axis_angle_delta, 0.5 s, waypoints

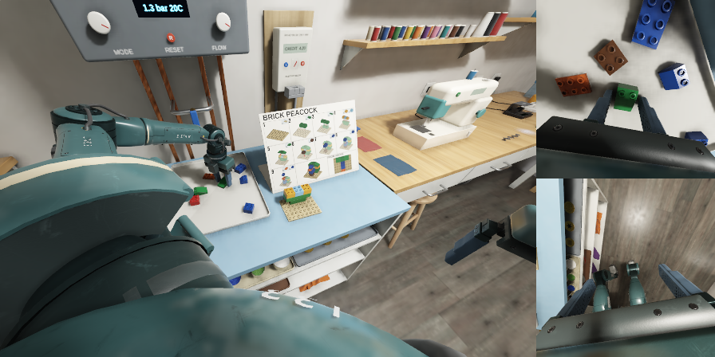R 394 -135 1008, 0 0 -100, 0 -100 0, 110. L 359 555 801, 0 0 -100, 25 -97 0, 46. Base. Head 43 42. Camera 90 57 1298, 54 51 -67, 68 -73 0

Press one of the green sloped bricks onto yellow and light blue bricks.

left position: 0.0 0.0 0.1; rotation: 0.55 -0.78 0.31 0.1; gripper: 0.0
base: 0.0 0.0 0.0
head: -0.1 0.0
